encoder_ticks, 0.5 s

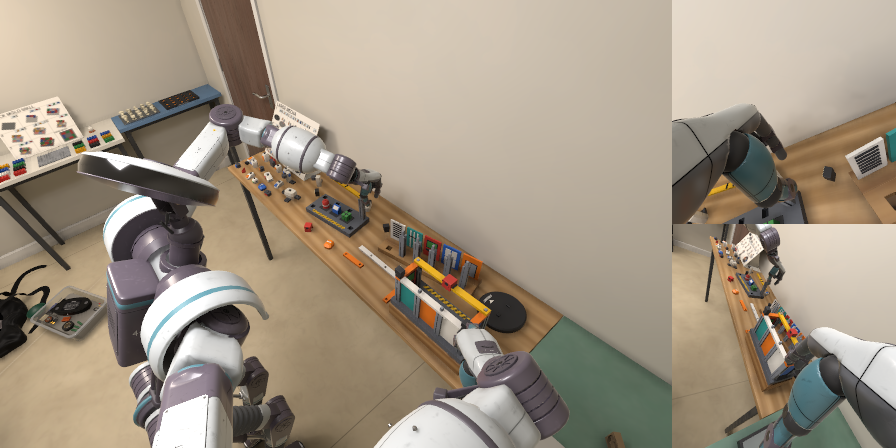R joints 72 122 -49 115 141 -57 -56, 431 -569 347, 0 0 -100, 71 70 0, 119, tips 21 -14 152, 30 130 154, 6 130 154. L joints 129 40 -111 108 51 -71 91, 798 126 184, 8 3 -100, -98 -20 -8, 18, tips 21 -31 153, 23 -85 154, 8 -54 93. Torso joints 443. Camera 105 -689 1065, 39 62 -68, 78 -61 -11
2864,3439,1489,3362,3648,1404,1408,119,21,-14,152,30,130,154,6,130,154,3511,2499,785,3274,2628,1242,3082,18,21,-31,153,23,-85,154,8,-54,93,443

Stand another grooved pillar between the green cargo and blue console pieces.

2863,3436,1487,3362,3648,1404,1408,119,21,-14,152,30,130,154,6,130,155,3492,2354,815,3227,2669,1162,3165,18,21,-30,153,23,-85,154,8,-55,92,442
